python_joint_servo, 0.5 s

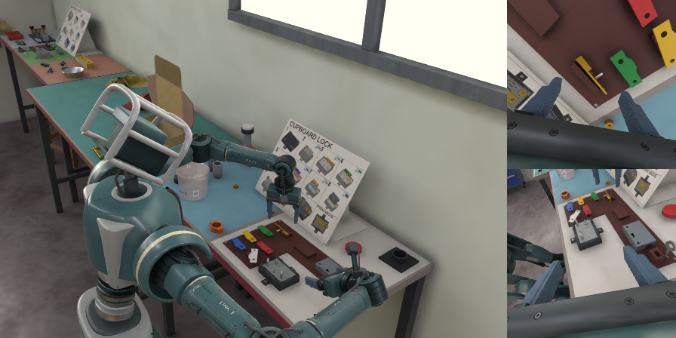R joints 63 80 -62 92 -35 77 -80, 433 -317 156, 9 86 -50, 100 -10 0, 89. L joints 95 14 -98 66 -86 86 -87, 566 74 69, 4 3 -100, -67 74 0, 83. Torso joints 407. Base. Camera -264 -1075 1024, 46 75 -48, 86 -51 2
right.servo_j([1.105, 1.401, -1.083, 1.603, -0.620, 1.343, -1.401])
right.gripper.move(0.089)
left.servo_j([1.651, 0.252, -1.708, 1.150, -1.502, 1.501, -1.515])
left.gripper.move(0.083)
torso.move(0.407)
base.move(0.000, 0.000, 0.000)

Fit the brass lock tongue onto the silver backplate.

left.servo_j([1.747, 0.367, -1.917, 1.702, -2.067, 1.267, -1.487])
left.gripper.move(0.093)
